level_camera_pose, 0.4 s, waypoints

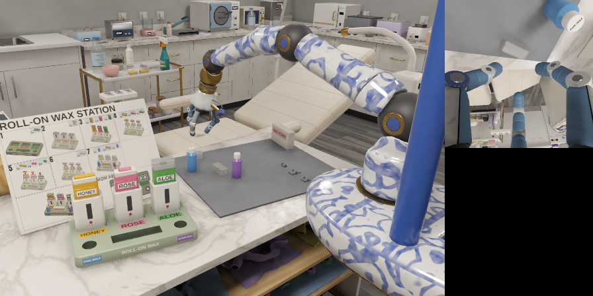R -82 493 1320, -24 96 16, -96 -20 -19, 53, tips 0 -34 147, 30 17 147, -30 17 147. Base. Camera 622, 0 39 92, 100 -1 0
R480623580476596516404480481053t500500500i500500500m500500500 B500500500

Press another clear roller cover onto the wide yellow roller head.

R480640585475595518404478482053
